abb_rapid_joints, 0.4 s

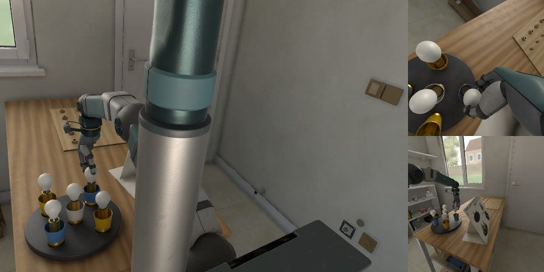R joints -2 58 52 69 -2, 678 41 160, -60 -4 -80, 80 6 -60, 38, tips 16 19 124, 21 73 125, 4 72 125. Torso joints 614. Base. Camera -235 280 796, 71 -55 -44, -55 -82 14
MoveAbsJ [-2.4,58.2,52.4,69.4,-1.6], vmax, fine, tool0;
g_MoveTo 38.3;
Set_thumb [15.5,19.1,124.5];
Set_index [21.3,72.8,125.0];
Set_middle [3.8,72.0,124.7];
Set_torso [613.9];
Set_base [0.0,0.0,0.0];

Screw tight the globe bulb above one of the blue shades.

MoveAbsJ [-0.3,52.8,62.8,64.5,48.6], vmax, fine, tool0;
g_MoveTo 23.7;
Set_thumb [17.7,32.9,122.3];
Set_index [20.6,65.0,123.8];
Set_middle [4.0,69.4,123.7];
